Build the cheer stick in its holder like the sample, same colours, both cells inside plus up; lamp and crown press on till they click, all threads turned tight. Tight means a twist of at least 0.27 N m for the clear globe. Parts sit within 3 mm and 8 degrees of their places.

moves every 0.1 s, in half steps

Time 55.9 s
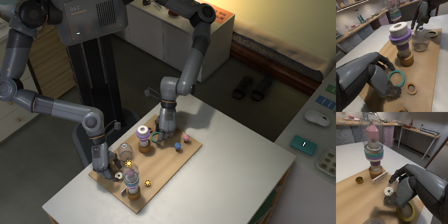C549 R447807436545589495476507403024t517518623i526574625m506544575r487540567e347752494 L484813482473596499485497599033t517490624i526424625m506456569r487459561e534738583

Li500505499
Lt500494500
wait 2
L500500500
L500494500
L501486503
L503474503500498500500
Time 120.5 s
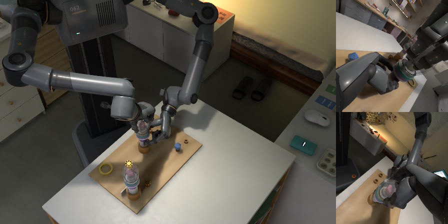C549 R472776470500600500558500582050t516512624i526579625m506578625r486543556e378705469 L470801470413534465457481588014t517474623i525433624m506455563r486457557e535729571

R497504501501560498500
R497504501500560500500e457468500
R497504501500558500500
R497504501498558499500
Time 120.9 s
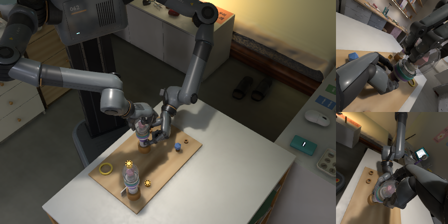C549 R472776470501600500587499549050t516512624i526579625m506578625r486543556e369698469 L470801470413534464457481588014t517474623i525433624m506455563r486457557e535729571

R497504501498558499500e485446505
R497504501500558500500e501438507
R497504501500556500500
R498504504500552500500
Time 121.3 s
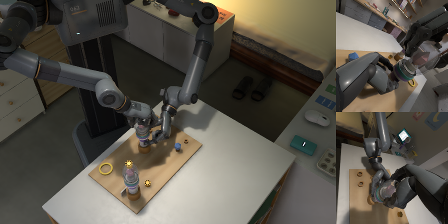C549 R472776470500600500600500505050t516512624i526579625m506578625r486543556e368688470 L471801470413534465457481588014t517474623i525433624m506455563r486457557e535729571

R498504506500554500500
R497504501500558500500
R498504499498560499500t507525496
R499504502498560499500 L501500498500498500500
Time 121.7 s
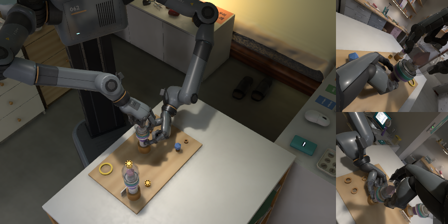C549 R472776470501600500593499464050t514512624i526579625m506578625r486543556e363698470 L471801470413534465457481588014t516474623i525433624m506455563r486457557e536729571

R499504502500560500500
R499504502500558500500e520526498
R500502500498544499500
R501500498500494500500t510525496m500487496 L501500498500500500500
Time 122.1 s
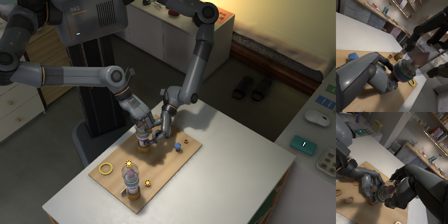C549 R472776471501600500578499437049t513512623i526578625m506578625r486543556e366703469 L471801470413534465458481589014t515474623i525432624m506455563r486457557e536729571

hold
hold
hold
hold
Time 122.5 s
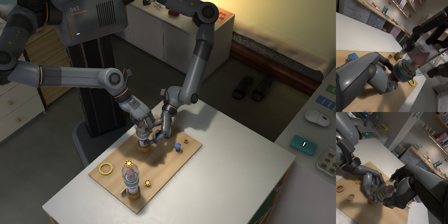C549 R472776470501600500583499444050t517512624i526578625m506577624r486543556e364702469 L471801470412534466458481589014t515474623i525433624m506455563r486457557e536728571

R499502502500512500500
R498504504497520501500
R498504504497518501500
hold
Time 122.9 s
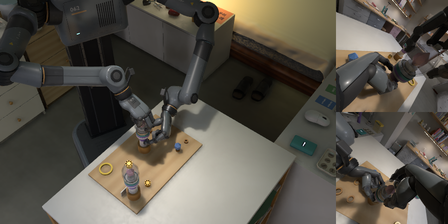C549 R472776471501600499578499437049t515512624i526578625m506577624r486543556e365704469 L471800471412534466458481589013t514473623i525432625m506455563r486457557e536728570

R500504500500504500500 L501502498
hold
R498504499500500500500
R498504499500486500500
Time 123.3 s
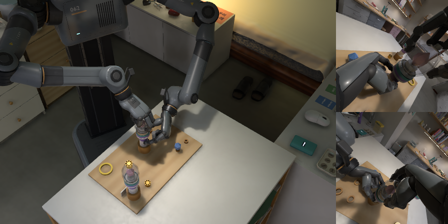C549 R472776471501600499579499439049t515512624i526578625m506577624r486543556e365704469 L471800471412534466459481589013t514473623i525433624m506455563r486457557e536728570

R499504497502472501500t510526496 Lt512463484i497539479
R499504497502466501500
R500504500500468500500 Lt510471489i498531486
R499504502500480500500t504526496m499489498 Lt503489498i499511497
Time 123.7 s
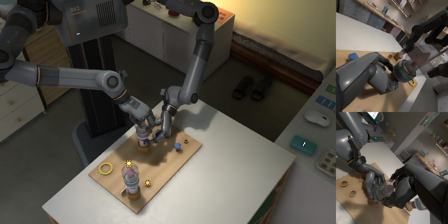C549 R472776470501600499591499459049t522511624i526579625m506576624r486543556e363701470 L471801471412534466458482589014t515475623i525433624m506455563r486457557e536728571

Lt499500500i500499500
Rt500526496m500490498 Lt499500500i500498500
Lt500500499i500497500
Lt500501499i500497500
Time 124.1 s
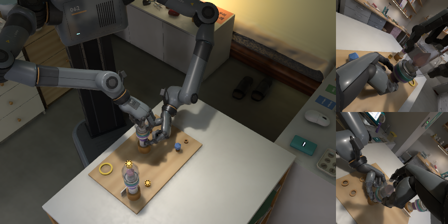C549 R472776471501600500591499460049t521512624i526579625m506576624r486543556e362701470 L471801470413534465457481589018t514477623i526430624m506455563r486457557e536729571

Lt501505499i501494500m500500502r500501501
Rt500526495 Lt502510500i501492500m500500506r500501505
Li500495501r500503507
Lt501504501i500497500m500500506r500502507
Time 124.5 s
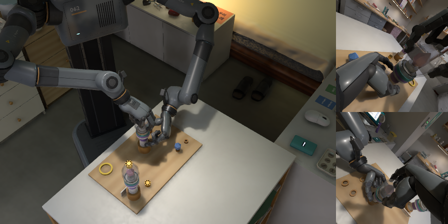C549 R472776471501600500591499460049t520512624i526579625m506576625r486543556e362701470 L471801470413534465457481588031t516486623i526423625m506455568r487459562e536729571

Rt499526496 Lt501500501m500500505r500501505
R500504500 Lm500501505r500500503
Lm500501504
Lr500500501
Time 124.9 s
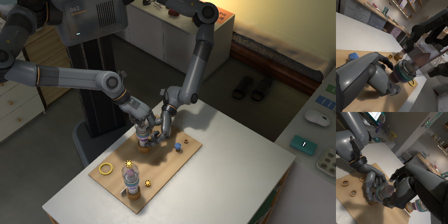C549 R472776471501600500592499460049t518512624i526579625m506576625r486543556e363701470 L471801470413534465457481588030t517485624i526423625m506456574r487460566e536729571

hold
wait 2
R499504497
R500504496
R500504496t501520498i499490499m500492498
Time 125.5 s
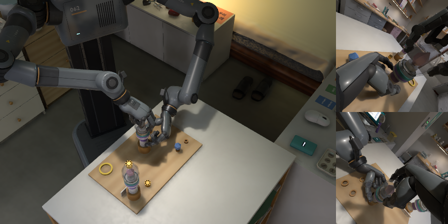C549 R472776470501600500592499460049t517512624i526579625m506577625r486543556e363701470 L471801470413534465457481588030t517485624i526422625m506456575r487460567e536729571

Rt500507500i500497500m500497500
Rt500499500i500501500m500501500
Rt500499500i500501500m500501500
Rt500499500i500502500m500502500
Rt500498500i500502500m500502500
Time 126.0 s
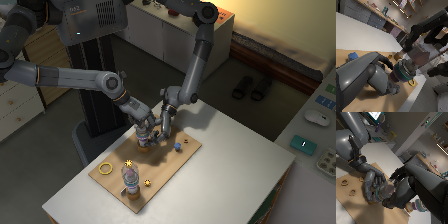C549 R472777470501600500592499460054t517509624i527581625m506579625r486543556e363701470 L471801470413534465457481588030t517485624i526422625m506456575r487460567e536729571

Rt500495500i501506500m500507500r500499502
Rt500491500i501510500m500513500r500498505
Rt500494500i501508500m500510500r500497506
Rr500498507
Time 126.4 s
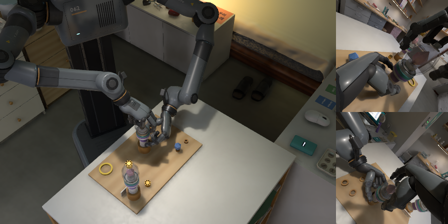C549 R472777470501600500592499460071t517502624i527590625m506590625r487541560e363701470 L471801470413534465457481588030t517485624i526422625m506456575r487460567e536729571

R501498498r500499505 L504500502t500497500i500502500
R501486498t500501500r500500504 L519498508t500495500i500504500
R500468500t500502500i500498500m500497500 L540494514t500495500
R499438502500504500500t500507500i499493500m500492500e490456503 L565474520502504494500t500499500i500500501
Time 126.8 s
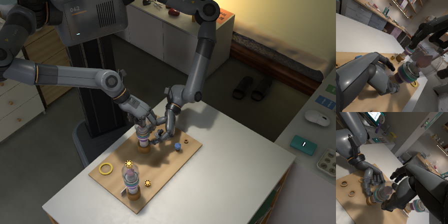C549 R472772470501600500591499460070t517503624i527590625m506589625r487540566e362699470 L476800472413534465457481589024t517481624i526426625m506456575r487460567e537726572

R496420500501510498500t500511500i499490500m500490500e487450505 L584452517503508486500t500490498i499509498m500500499r500500499
R476442490506530492500i500496500m500495500e462474508 L592446481505512478500t500499500i500502500m500500501r500500501
R454482481511550485500t500503500i500496500m500496500 L580456442506514474500t501489498i499511498m500500499r500500499e484392418
R445508475514560482500t500502500 L542476403508516471500t500503501i500497501m500500501r500500501e453416377
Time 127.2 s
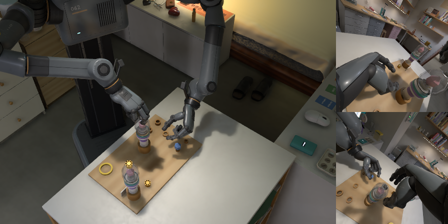C549 R466762468509600503577495437053t517512624i527582625m506581625r487540566e355694471 L495791467417549474462485591013t517474623i525433624m506456574r487460566e539705565

R448518474514562482500t500503499i500497499m500496499 L501500382507518466500e420442353
R454520479513560484500t500500499i500499500m500499500 L463522385508518464500e402474358
R457518484513560484500t500504500i500497500m500498500 L440532393508516464500
R458516487511560483500t500499500i500500501m500501500 L430542407507514466500
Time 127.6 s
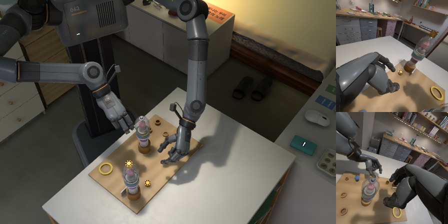C549 R457766463522597507546496411049t517514623i527580625m506579625r487540566e346701474 L488796446427567487471487595020t517479624i526428625m506456575r487460567e519698536

R456516486511560483500 L429538410506514470500
R455520484511560483500i500501500e481524509 L439536427505510476500
R457520484511556483500e484514508 L453532446502506484500
R462516487510546487500e484510508 L470530468500504489500
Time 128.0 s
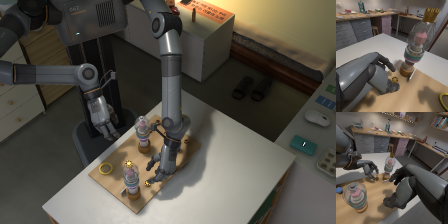C549 R447770459538592501499502400050t517513623i527580625m506580624r487540566e341706476 L476805430439579495477488597021t517479624i526428625m506456575r487460567e496705522

R471512490507534492500 L485526485
R481508494504522495500 L494518493501500498500
R487506495503514497500 L498516499
R491504496503508497500
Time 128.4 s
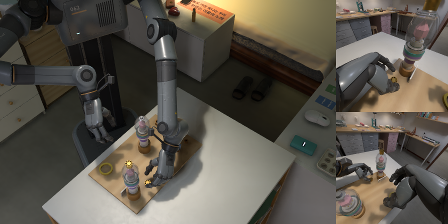C549 R444771458541591499485505401050t517513623i527580625m506580624r487540566e339707477 L475808428440580496477488597021t517479624i526428625m506456575r487460567e491711521

R493504497501506498500 L499504502
hold
hold
hold
hold
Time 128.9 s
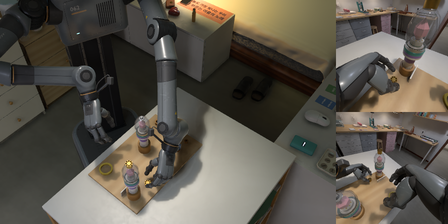C549 R443772457542591498482506402050t517513623i527580625m506580624r487540566e339708477 L474808429440580496477488597021t517479624i526428625m506456575r487460567e491711521

L500516500t500498500i500502500
L500532500498498499500t501495499i500503499m500500499r500500499
L500532500t500499500i500502500
L501520498t500496500i500502500
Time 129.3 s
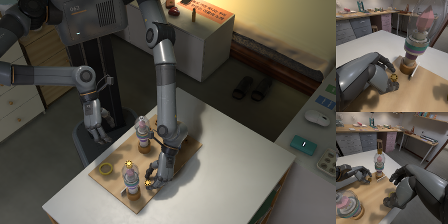C549 R443772457542591498482506402050t517513623i527580625m506580624r487540566e339708477 L474813429441580495477489597017t517476623i526430624m506456575r487460567e490717521

L502510501t500493499i499505499m500500498r500500498
Lt500496500i500503500m500500501r500500501
L500500500t500496500i500503500m500500501r500500501
hold
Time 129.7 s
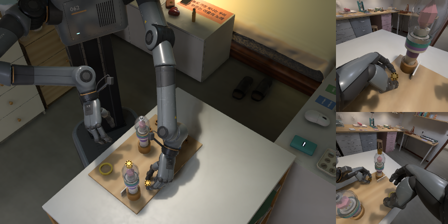C549 R443772457542591498482506402050t517513623i527580625m506580624r487540566e339708477 L475814428441580494476489597010t517472623i525434624m506456575r487460567e489718522

Lt500497500i500503500
Lt500501500i500499500
Lt500496499i500504499m500500499r500500499
Lt501494498i500506498m500500497r500500497
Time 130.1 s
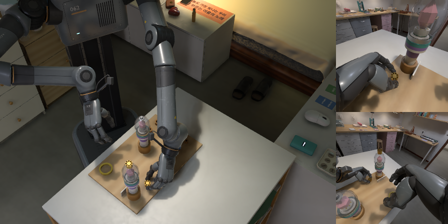C549 R443772457542591498482506402050t517513623i527580625m506580624r487540566e339708477 L475814428441580494476489597009t517471623i525434624m506456575r487460567e489719522

Lt501495499i500504499
Li500504499m500500497r500500497
L500490500m500500497r500500497
L500478500500498500500t501495499m500500497r500500497
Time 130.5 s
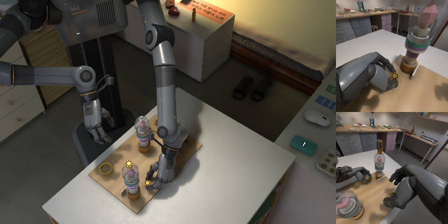C549 R443772457542591498482506402050t517513623i527580625m506580624r487540566e339708477 L474814428441580495476489597008t517470623i525435624m506456571r487460563e490718522

L506450502500494500500i500505499m500500497r500500497
L512426507500488500500m500500497r500500497
L520400510500484500500t501494499i500506499m500500497
L519390517502480501500t501493498m500500497r500499498
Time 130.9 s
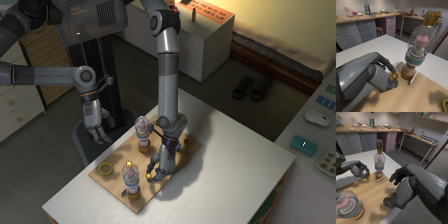C549 R443772457542591498482506402050t517513623i527580625m506580624r487540566e339708477 L477800429442581490469489594008t517470623i525435624m506456567r487460559e495699521

L515384526502476501500t501492498i500508498m500500497
L509392541500474500500t501491497i499509497m500499498r500499498
L500402558500474500500t501490497i499511496m500499498r500499499
L488414577502474501500t502490497r500499499
